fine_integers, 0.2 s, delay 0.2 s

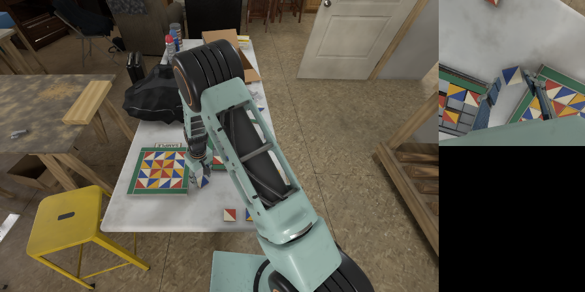R 434 260 48, 0 0 -100, -72 70 -1, 61. Base. Camera -3 142 799, 64 6 -77, 9 -100 0
43406,25996,4752,-12183,28932,-89,6139,0,0,0

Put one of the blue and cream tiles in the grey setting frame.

43433,26076,4458,-12170,29002,-70,6139,-7,3,1
